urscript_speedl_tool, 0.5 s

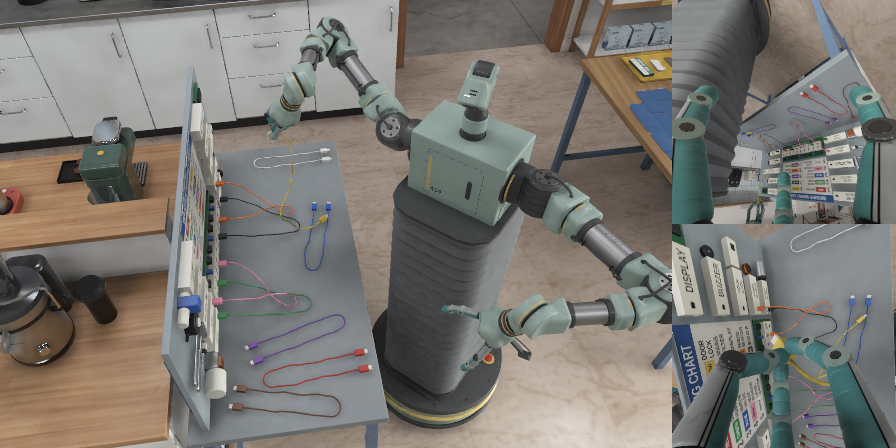R -223 1055 1335, -40 87 29, 71 50 -50, 4, tips 0 -2 140, 14 1 145, -14 3 146. L 284 1205 711, -40 85 34, -23 27 -94, 142, tips 0 82 147, 71 -41 147, -71 -41 147. Base. Camera 1491, -3 74 67, 100 4 0

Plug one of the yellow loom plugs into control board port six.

speedl(in_tool([-0.037, -0.043, -0.152, 0.18, -0.07, -0.10]), a=5) # right
rq_move(238) # right
set_thumb([0.000, 0.000, 0.000]) # right
set_index([0.000, 0.000, 0.000]) # right
set_middle([0.000, 0.000, 0.000]) # right
speedl(in_tool([0.001, 0.000, 0.000, 0.00, 0.00, 0.00]), a=5) # left
rq_move(0) # left
set_thumb([0.000, 0.000, 0.000]) # left
set_index([0.000, 0.000, 0.000]) # left
set_middle([0.000, 0.000, 0.000]) # left
set_base([0.000, 0.000, 0.000])
